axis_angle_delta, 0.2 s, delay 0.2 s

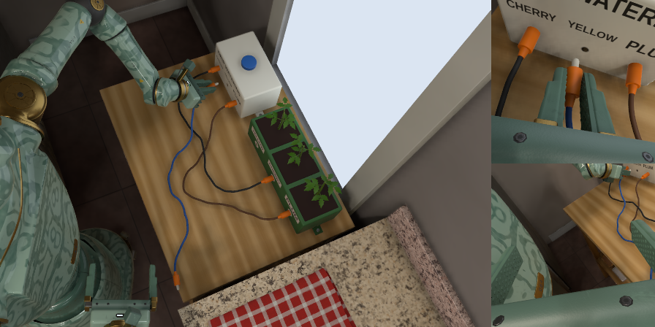R 295 -68 346, -11 95 -30, 98 6 -16, 110. L 445 543 66, 66 46 -59, 56 -83 -2, 15. Base. Camera 458 -247 1460, 7 36 -93, 100 4 9

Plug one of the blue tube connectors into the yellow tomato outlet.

right position: 0.0 0.0 0.0
left position: 1.4 0.5 -1.7; rotation: -0.08 0.05 -1.00 7.9; gripper: 0.0
base: 0.0 0.0 0.0
